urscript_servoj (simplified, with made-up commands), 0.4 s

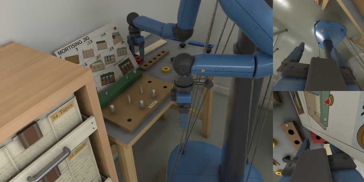R joints 30 6 93 0 -98 -88, 419 -414 849, 0 0 -100, 85 -53 0, 66. L joints 0 -51 145 0 -94 0, 139 216 925, 0 0 -100, 0 -100 0, 94. Torso joints 756. Base. Camera 137 976 1596, 18 -79 -58, -98 -15 -11
right: servoj([0.5307, 0.0984, 1.6182, 0.0040, -1.7143, -1.5428])
right: rq_move(77)
left: servoj([0.0082, -0.8967, 2.5304, -0.0002, -1.6339, -0.0082])
left: rq_move(0)
set_torso([0.756])
set_base([0.000, 0.000, 0.0000])

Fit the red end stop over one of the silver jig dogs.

right: servoj([0.5307, 0.0979, 1.5629, 0.0040, -1.6592, -1.5518])
left: servoj([0.0063, -0.8960, 2.5303, -0.0003, -1.6347, -0.0063])
set_base([0.000, 0.000, -0.0001])
